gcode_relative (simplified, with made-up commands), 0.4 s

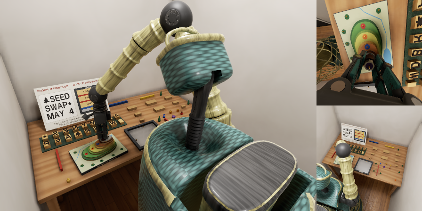R 563 103 119, 0 1 -100, 91 -42 0, 27. Base. Camera -219 348 740, 69 -54 -49, -59 -80 5

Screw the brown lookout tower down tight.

G91 G1 X0.0 Y0.0 Z0.0 A0.0 B0.0 C2.6 S38.2
